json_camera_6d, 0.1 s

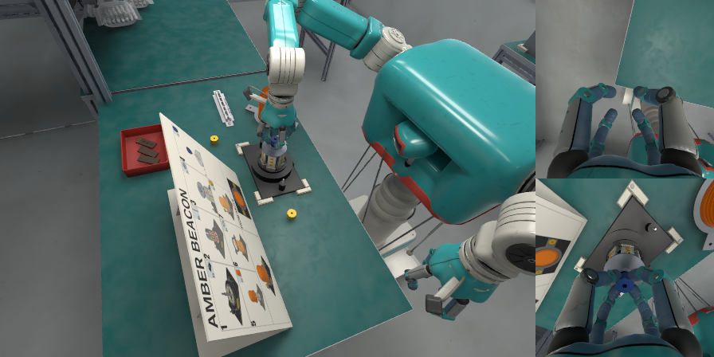R 20 -103 728, -8 58 81, 96 -17 21, 19, tips 0 -16 122, 16 0 122, 0 16 122, -17 0 122. L 274 185 468, -6 59 80, -98 -18 6, 36, tips 0 25 123, 25 0 123, 0 -25 123, -25 0 123. Camera 1398, 7 -59 -81
{"right": {"position": [0.020, -0.103, 0.728], "rotation": [-0.258, -0.795, 0.549, 0.963, -0.167, 0.210], "gripper": 0.019, "thumb": [0.000, -0.016, 0.122], "index": [0.016, 0.000, 0.122], "middle": [0.000, 0.016, 0.122], "ring": [-0.017, 0.000, 0.122]}, "left": {"position": [0.274, 0.185, 0.468], "rotation": [-0.179, 0.787, -0.591, -0.982, -0.182, 0.055], "gripper": 0.036, "thumb": [0.000, 0.025, 0.123], "index": [0.025, 0.000, 0.123], "middle": [0.000, -0.025, 0.123], "ring": [-0.025, 0.000, 0.123]}}

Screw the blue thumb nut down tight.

{"right": {"position": [0.020, -0.102, 0.728], "rotation": [-0.381, -0.766, 0.517, 0.921, -0.269, 0.280], "gripper": 0.004, "thumb": [0.000, -0.010, 0.119], "index": [0.006, 0.000, 0.118], "middle": [0.000, 0.005, 0.117], "ring": [-0.008, 0.000, 0.118]}, "left": {"position": [0.274, 0.185, 0.468], "rotation": [-0.179, 0.787, -0.591, -0.982, -0.182, 0.055], "gripper": 0.036, "thumb": [0.000, 0.025, 0.123], "index": [0.025, 0.000, 0.123], "middle": [0.000, -0.025, 0.123], "ring": [-0.025, 0.000, 0.123]}}
